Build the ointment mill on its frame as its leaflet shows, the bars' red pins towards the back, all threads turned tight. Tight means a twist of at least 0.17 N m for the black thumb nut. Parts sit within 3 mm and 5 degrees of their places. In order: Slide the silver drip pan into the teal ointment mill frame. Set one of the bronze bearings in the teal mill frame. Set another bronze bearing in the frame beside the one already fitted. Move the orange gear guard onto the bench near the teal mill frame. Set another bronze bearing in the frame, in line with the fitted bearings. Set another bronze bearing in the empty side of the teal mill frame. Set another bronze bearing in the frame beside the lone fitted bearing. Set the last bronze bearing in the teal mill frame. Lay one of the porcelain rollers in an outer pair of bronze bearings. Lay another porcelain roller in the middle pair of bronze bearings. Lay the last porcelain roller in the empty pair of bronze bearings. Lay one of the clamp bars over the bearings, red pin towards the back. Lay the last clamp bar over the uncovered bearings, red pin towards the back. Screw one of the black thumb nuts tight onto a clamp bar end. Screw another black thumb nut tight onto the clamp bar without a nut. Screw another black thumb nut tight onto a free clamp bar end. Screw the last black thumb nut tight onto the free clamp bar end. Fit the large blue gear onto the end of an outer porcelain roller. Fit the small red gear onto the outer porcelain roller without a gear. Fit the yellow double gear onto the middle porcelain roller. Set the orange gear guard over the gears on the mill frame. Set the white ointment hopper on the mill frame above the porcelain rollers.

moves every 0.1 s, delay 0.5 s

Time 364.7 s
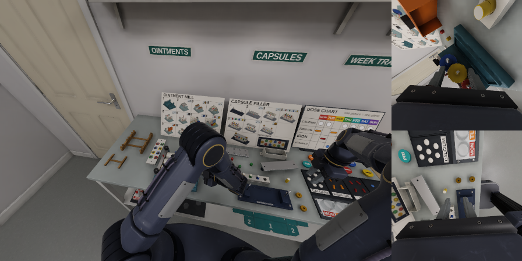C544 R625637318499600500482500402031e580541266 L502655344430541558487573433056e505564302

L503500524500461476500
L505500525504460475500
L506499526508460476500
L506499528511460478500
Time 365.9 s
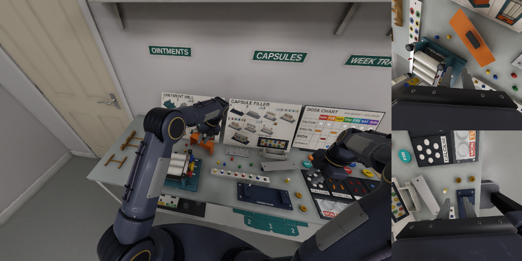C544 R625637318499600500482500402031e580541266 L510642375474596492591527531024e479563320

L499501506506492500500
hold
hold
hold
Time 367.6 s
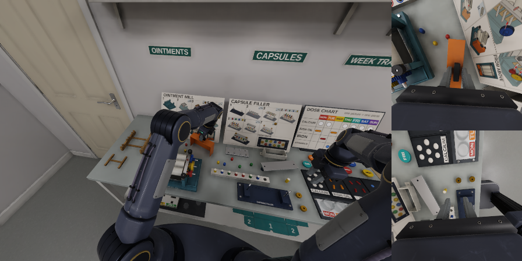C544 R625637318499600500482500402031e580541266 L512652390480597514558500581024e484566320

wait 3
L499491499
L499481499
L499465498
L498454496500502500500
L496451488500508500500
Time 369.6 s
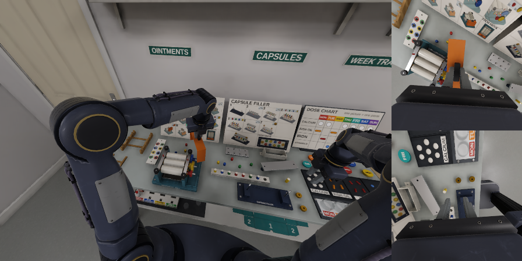C544 R625637318499600500482500402031e580541266 L504618359496597524598500517014e454539290

L499499499
hold
hold
L499506499
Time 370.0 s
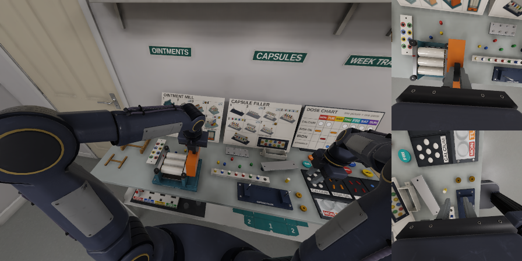C544 R625637318499600500482500402031e580541266 L501622344505597524598500482014e443537281

L500514499
L499519499
L499521499
L499522499
L499521499
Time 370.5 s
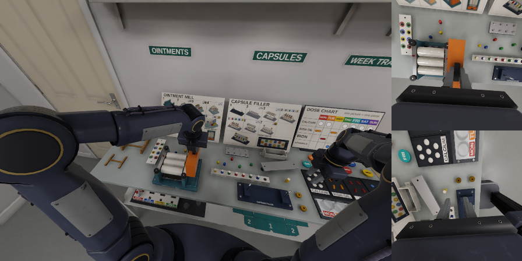C544 R625637318499600500482500402031e580541266 L501622344505597524598500482014e443537282

L499521499
L499519499
L499513499
L499508498
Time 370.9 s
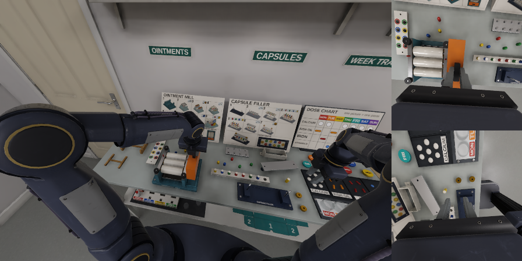C544 R625637318499600500482500402031e580541266 L501631344505597524598500482014e446538285

L500503499
hold
hold
hold
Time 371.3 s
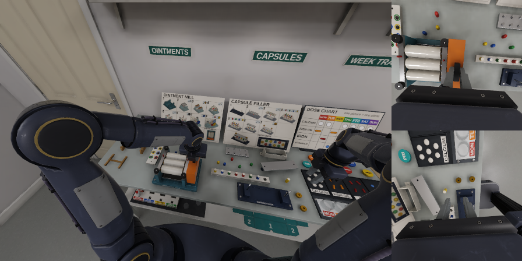C544 R625637318499600500482500402031e580541266 L501641344505597524598500482014e449538288

L499499499
L499501499
L498502499
L499502499
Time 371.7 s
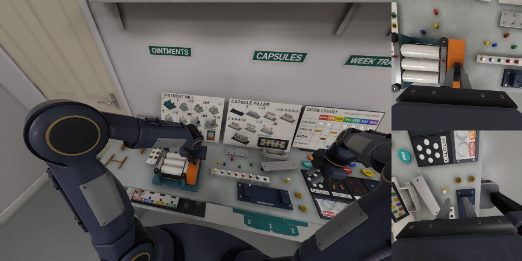C544 R625637318499600500482500402031e580541266 L501642344505597524598500482014e450539289

L499502499
L499502499
L499503499
L499504499
L499503499
L499502498
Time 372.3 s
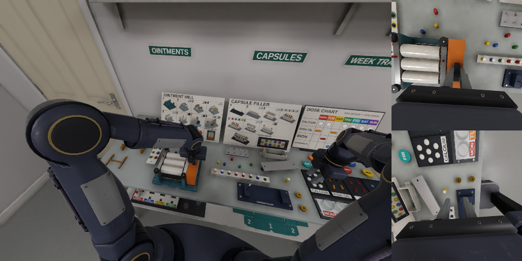C544 R625637318499600500482500402031e580541266 L501644344505597524598500482014e451539290

hold
hold
hold
L500499500500500500510
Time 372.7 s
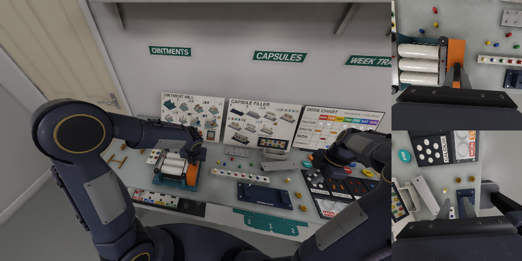C544 R625637318499600500482500402031e580541266 L501645344505597524598500482014e451539291

L500499500500500500509
L499499499
hold
hold
hold
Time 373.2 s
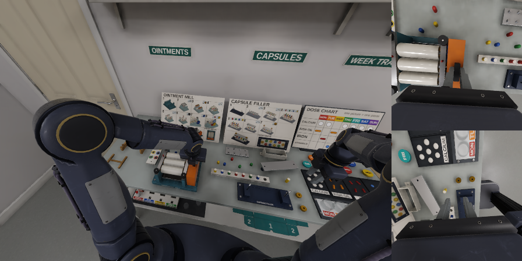C544 R625637318499600500482500402031e580541266 L500646344505597524598500482014e451539291

hold
hold
R499501506500500500527 L500489499
R499504515 L496479499500498500500
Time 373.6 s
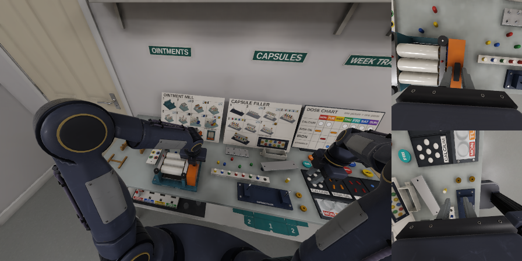C544 R625637318499600500482500402031e580541266 L501646344505597524598500482023e452539291

R499509528 L475481499498489500500
R499513541 L452488498497480501500
R499515549 L440494497495475500500
R499516552 L436496496495473500500
R499517553501500499500 L434497497495471499500
R499517553 L435498496495471499500
